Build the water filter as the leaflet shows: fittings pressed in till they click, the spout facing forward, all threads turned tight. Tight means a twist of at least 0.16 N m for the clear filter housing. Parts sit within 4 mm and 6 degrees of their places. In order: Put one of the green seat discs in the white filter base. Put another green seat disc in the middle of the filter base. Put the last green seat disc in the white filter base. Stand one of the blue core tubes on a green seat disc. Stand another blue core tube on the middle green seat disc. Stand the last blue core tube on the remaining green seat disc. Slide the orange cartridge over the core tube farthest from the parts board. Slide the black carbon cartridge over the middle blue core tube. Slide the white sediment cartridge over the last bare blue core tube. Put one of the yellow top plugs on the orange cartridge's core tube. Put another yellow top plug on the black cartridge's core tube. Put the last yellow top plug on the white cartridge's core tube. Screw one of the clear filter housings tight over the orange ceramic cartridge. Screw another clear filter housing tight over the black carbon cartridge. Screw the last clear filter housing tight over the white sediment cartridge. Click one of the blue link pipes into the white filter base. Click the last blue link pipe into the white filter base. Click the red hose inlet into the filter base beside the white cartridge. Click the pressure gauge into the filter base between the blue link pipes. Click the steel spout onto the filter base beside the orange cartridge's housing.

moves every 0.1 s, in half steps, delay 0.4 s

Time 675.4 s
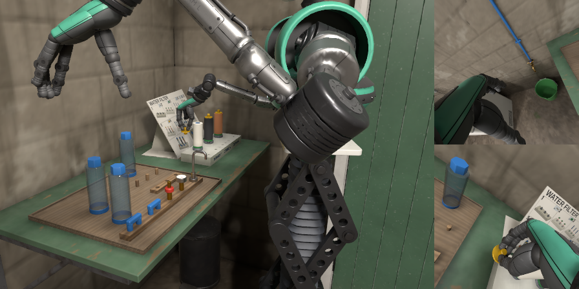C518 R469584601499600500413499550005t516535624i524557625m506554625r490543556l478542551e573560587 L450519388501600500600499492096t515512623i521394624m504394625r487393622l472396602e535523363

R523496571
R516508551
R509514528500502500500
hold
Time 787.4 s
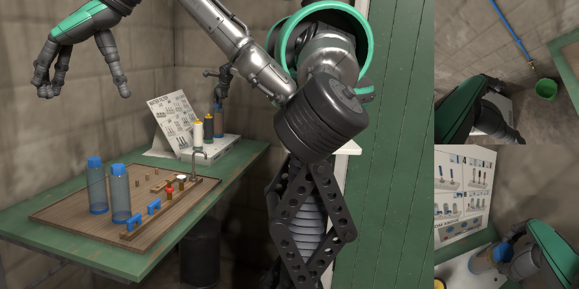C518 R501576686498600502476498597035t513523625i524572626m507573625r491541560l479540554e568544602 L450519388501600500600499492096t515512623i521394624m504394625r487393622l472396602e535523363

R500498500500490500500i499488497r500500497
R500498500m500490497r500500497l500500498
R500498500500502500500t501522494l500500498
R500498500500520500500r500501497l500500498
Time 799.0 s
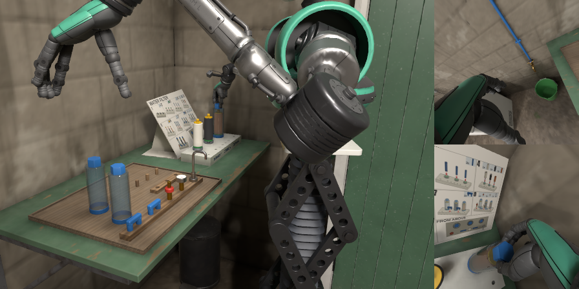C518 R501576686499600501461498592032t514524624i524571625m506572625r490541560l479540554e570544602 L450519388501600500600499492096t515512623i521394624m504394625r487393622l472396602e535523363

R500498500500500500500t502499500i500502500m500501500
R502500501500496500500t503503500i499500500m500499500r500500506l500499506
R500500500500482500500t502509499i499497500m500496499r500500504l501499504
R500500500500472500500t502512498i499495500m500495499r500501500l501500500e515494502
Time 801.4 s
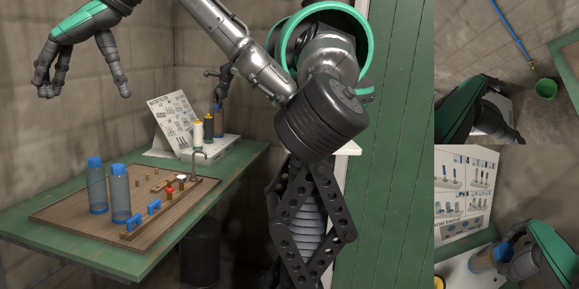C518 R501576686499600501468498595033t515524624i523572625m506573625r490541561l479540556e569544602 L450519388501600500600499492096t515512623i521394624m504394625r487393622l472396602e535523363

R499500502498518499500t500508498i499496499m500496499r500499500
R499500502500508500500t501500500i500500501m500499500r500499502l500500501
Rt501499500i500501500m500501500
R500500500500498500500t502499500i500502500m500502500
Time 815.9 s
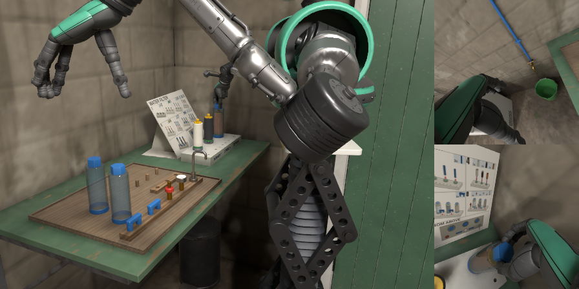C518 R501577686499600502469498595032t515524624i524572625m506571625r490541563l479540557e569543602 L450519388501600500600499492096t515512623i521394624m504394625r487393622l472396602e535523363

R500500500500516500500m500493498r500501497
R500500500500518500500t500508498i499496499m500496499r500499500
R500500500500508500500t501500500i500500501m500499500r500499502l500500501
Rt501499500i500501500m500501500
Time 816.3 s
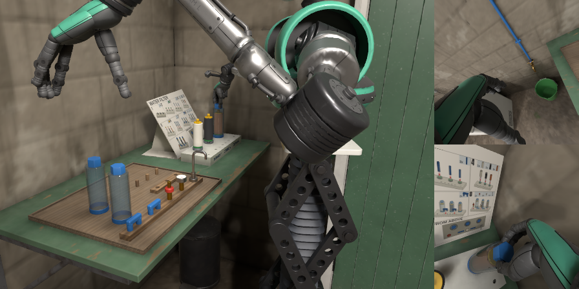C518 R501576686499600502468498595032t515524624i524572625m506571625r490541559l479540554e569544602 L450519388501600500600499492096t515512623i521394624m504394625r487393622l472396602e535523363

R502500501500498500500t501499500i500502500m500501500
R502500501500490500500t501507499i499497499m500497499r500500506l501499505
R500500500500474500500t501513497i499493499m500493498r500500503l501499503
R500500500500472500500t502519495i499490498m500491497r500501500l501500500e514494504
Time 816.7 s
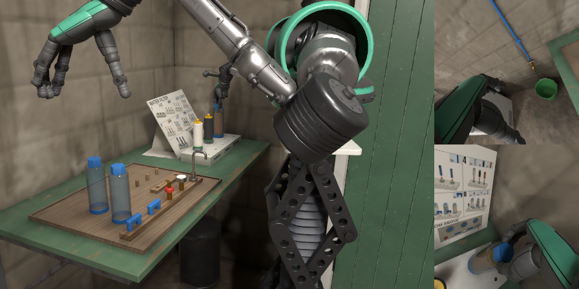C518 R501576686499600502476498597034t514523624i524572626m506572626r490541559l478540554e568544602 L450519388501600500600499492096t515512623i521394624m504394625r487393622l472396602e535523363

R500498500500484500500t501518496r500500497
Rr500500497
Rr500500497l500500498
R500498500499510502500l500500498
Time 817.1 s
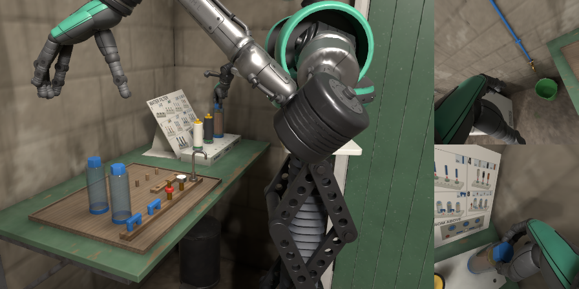C518 R501577686499600502465498594033t515524624i524572625m506571625r490540563l479539557e570543602 L450519388501600500600499492096t515512623i521394624m504394625r487393622l472396602e535523363

R500498500500528500500t500516496m500493498r500501497l500500498
R500498500500530500500t500508498i499496499m500496499r500500499l500500499
Rt501500500i499500500m500499500r500500501l500500501
R500500500500502500500t501499500i500501500m500501500
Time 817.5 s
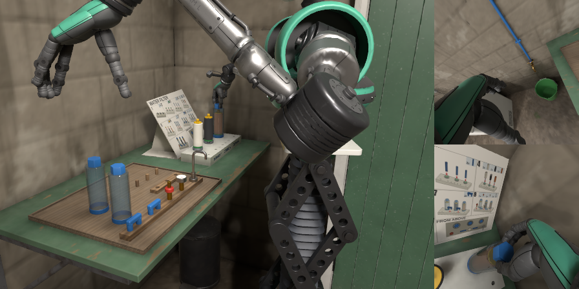C518 R501577686499600501461498592032t515524624i524572625m506571625r490541559l479540554e571543602 L450519388501600500600499492096t515512623i521394624m504394625r487393622l472396602e535523363

Rt501499500i500502500m500502500
R501500498500490500500t501507499i500498500m500497499r500499507l500499505
R500498500500476500500t501513497i499494499m499494498r500500504l501500503
R500500500500472500500t502518496i499491499m499491498r499501500l500501500
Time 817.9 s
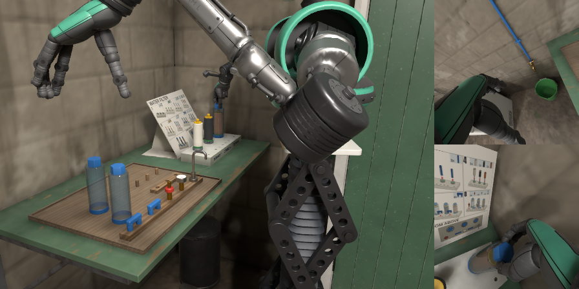C518 R501577686498600501476498597034t514522624i523572625m507571625r491541559l479540554e569543603 L449519388501600500600499492096t515512623i521394624m504394625r487393622l472396602e535523363

Rt501517496i499491498r500500497l501501498
R500498500500494500500r500500497l500500498
Rt500515496i500492498m500494498r500500497l500501498
R500500500500510500500l500500498
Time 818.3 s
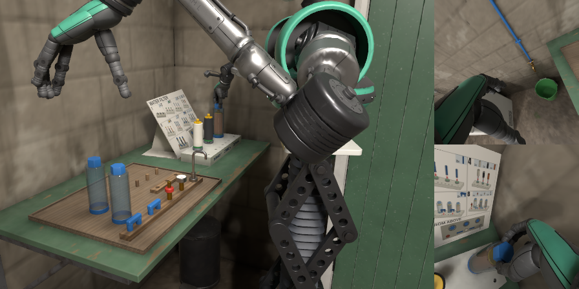C518 R501577686499600501465498594033t515524624i523572625m506571625r491540564l479539557e570543602 L450519388501600500600499492096t515512623i521394624m504394625r487393622l472396602e535523363

R500500500500528500500r500501497l500501498
R500498500500530500500t500508498i499497499m500497499r500500499l501500500
Rt501500500i499500500m500499500r500500501l500500501
Rt501499500i499501500m500501500
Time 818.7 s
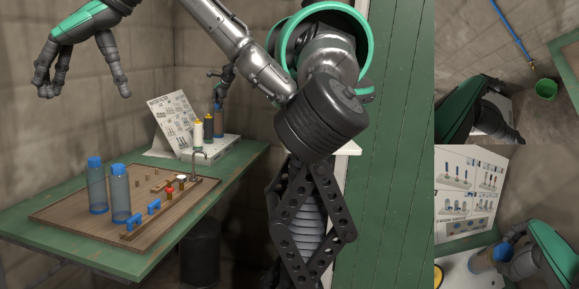C518 R501577686499600501461498592032t516524624i524572625m506571625r490541560l478541554e570543602 L450519388501600500600499492096t515512623i521394624m504394625r487393622l472396602e535523363

Rt501499500i500502500m500501500
R501500498500490500500t501506499i500499500m500498499r500499506l501498505
R500500500500474500500t501512498i500495500m500494499r500500504l501499503
R500500500500472500500t501517497i499492499m500492498r500501500l501500500
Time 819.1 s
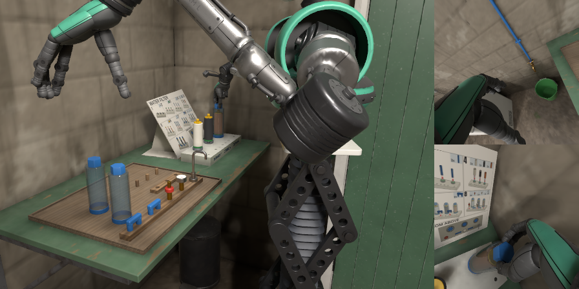C518 R501577686499600502476498597034t514522624i524572625m506571625r490541559l478541554e569543602 L449519388501600500600499492096t515512623i521394624m504394625r487393622l472396602e535523363

R502498501500484500500i499492498m500492498r500500497
R500500500r500500497
Rr499500497l500500498
R500500500500510500500l500500498
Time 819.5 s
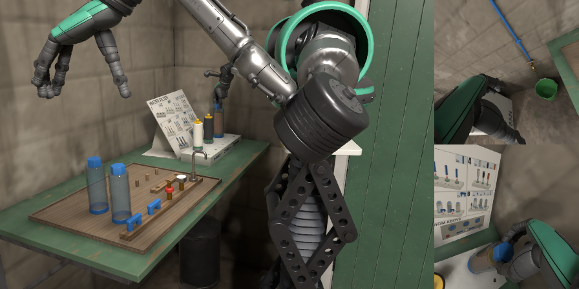C518 R501576686499600501465498594033t516524624i524573625m506571625r490540563l479539558e570543602 L450519388501600500600499492096t515512623i521394624m504394625r487393622l472396602e535523363

R500500500500528500500r500501497l500500498
R500500500500530500500t500508498i500496499m500496499r500500499l501500500
Rt501500500i499500500m500499500r500500501l500500501
R500500500500502500500t501499500i500501500m500501500
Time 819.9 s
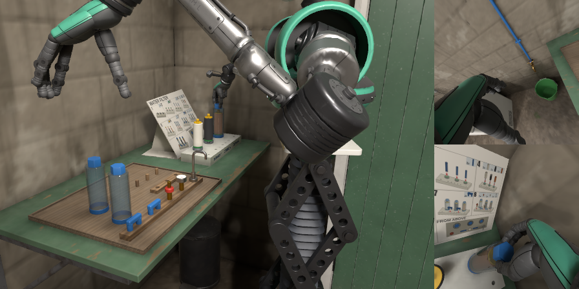C518 R501576686499600501462498592032t516524624i523572625m506571625r490541559l479540554e570543602 L450519388501600500600499492096t515512623i521394624m504394625r487393622l472396602e535523363

Rt501499500i500502500m500502500l500500501
R502500501500490500500t500506499i500498500m500497499r500499506l501499505
R502500501500474500500t500512498i500495500m500494499r500500504l501499503
R500500500500472500500t501517496i499492499m500492498r500501500l500500499e515494502
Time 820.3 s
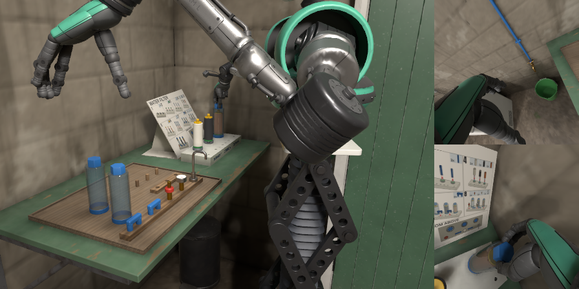C518 R501576686499600501476498597034t515523624i524573625m506571625r490541559l479540554e569543602 L449519388501600500600499492096t515512623i521394624m504394625r487393622l472396602e535523363

Rt500517496m500492498r500500497l501500497
Rt500515497m500493498r500500497l501501498
R500500500500498500500r500500497l501501498
R500500500500508500500t500515496l500501498
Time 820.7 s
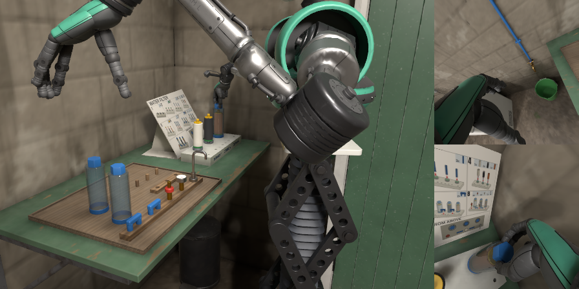C518 R501576686499600501465499594033t516524624i524573625m506571625r490540563l479539558e570543603 L450519388501600500600499492096t515512623i521394624m504394625r487393622l472396602e535523363

R500500500500528500500r500501497l500500498
R500500500500532500500t500508498i500497499m500496499r500500499l500500499
R499500502500516500500t501500500i499500500m500499500r500500501l500500501
R500500500500502500500t501499500i500501500m500501500
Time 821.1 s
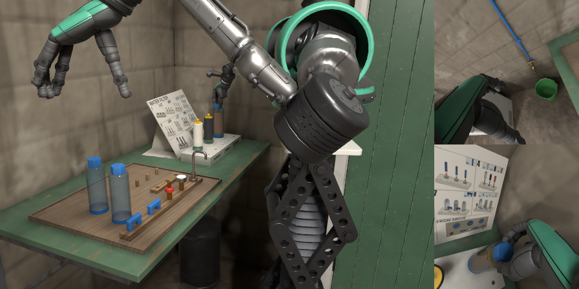C518 R501577686499600501461498592032t516524624i524572625m506571625r490541560l479540554e571543603 L450519388501600500600499492096t515512623i521394624m504394625r487393622l472396602e535523363

Rt501499500i500502500m500502500r500500502
R502500501500490500500t500506499i500498500m500497499r500499507l500499506
R500500500500474500500t500512497i500494499m500493498r500500504l501499503
R500498500500472500500t500511498m500494499r500501499l500500499
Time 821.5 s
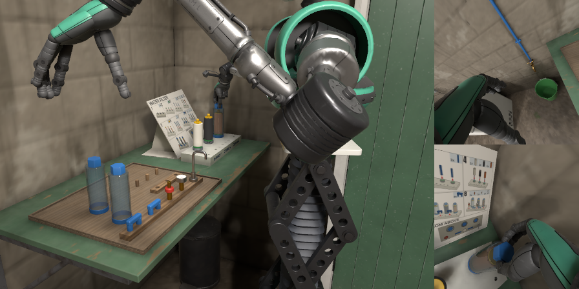C518 R501577686499600501476498597034t515523624i523573625m507571625r490541559l479540553e569543603 L450519388501600500600499492096t515512623i521394624m504394625r487393622l472396602e535523363

R502498501500484500500t500513497r500500497l501501498
Rt500514497i499494499m499493498r500500497l501501498
Rt500516497r499500497l501501498
hold
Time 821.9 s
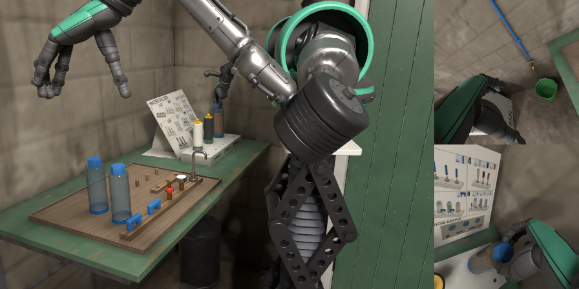C518 R501577686499600501465498594033t516524624i524573625m507571625r490541564l479539557e570543603 L450519388501600500600499492096t515512623i521394624m504394625r487393622l472396602e535523363

R500500500500514500500i499493499m500493498r500501497l500500498
R500500500500538500500t500516496l500500498
R499500502500558500500t500515496r500501498
R499500502500564500500
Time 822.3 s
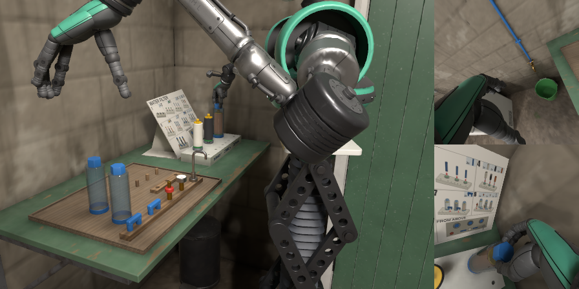C518 R501577686499600501461498592032t516524624i524572625m506571625r490541559l479541554e571543603 L450519388501600500600499492096t515512623i521394624m504394625r487393622l472396602e535523363

R500500500500558500500t501515496r499501499l500501499e465490508
R500500500500548500500t502517495m500492497
R502500501501540498500t502515497i499494499m500492498
R502500501500536500500m500493498
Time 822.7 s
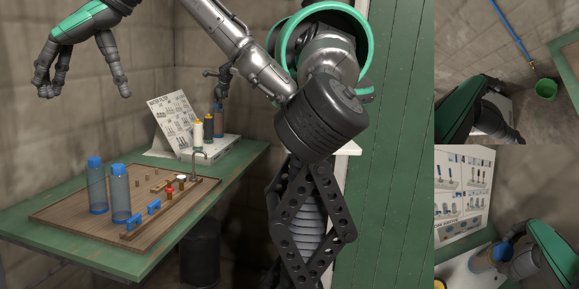C518 R501577686499600501490499599032t515524624i524572625m506571625r490542557l479541552e566543603 L450519388501600500600499492096t515512623i521394624m504394625r487393622l472396602e535523363

R500500500500534500500t502516496i499494499m499492498
R500500500500534500500t503519495i499493498m499491497
R502500501500536500500t505521494i499492498m499490497
R503500499500536500500t506521494i499491498m500489496
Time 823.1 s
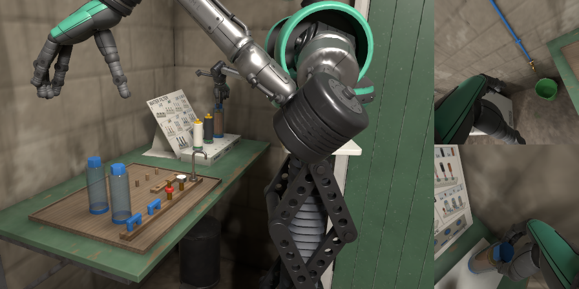C518 R501577686499600502523498597032t514524624i524572625m507571625r490543556l478542551e559541604 L450519388501600500600499492096t515512623i521394624m504394625r487393622l472396602e535523363

R503498499500528500500
R503498499500516500500
hold
Rt508522494i498492498
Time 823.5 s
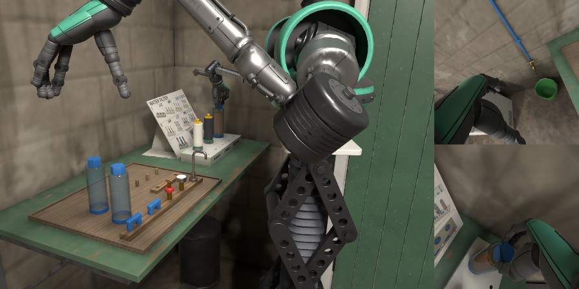C518 R501577687498600502547499588032t512524624i524571625m506571625r490543556l478542551e552539604 L449519388501600500600499492096t515512623i521394624m504394625r487393622l472396602e535523363

hold
Rt504511497i499496499m499494498
R500498500t499500500i500499500m500499500
Rt500499500i500501500m500501500
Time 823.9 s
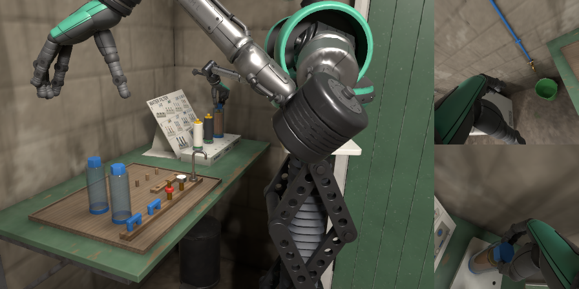C518 R502577687498600503556499583032t512525624i525571625m507571625r490543556l478542551e550539604 L449519388501600500600499492096t515512623i521394624m504394625r487393622l472396602e535523363

Rt500499500i500502500m500502500
R501486498t501499500i500503500m500502500
R500466500t500498500i500503500m500503500
R492450486500494500500t501494500i500505500m500505500r500499501l500499501
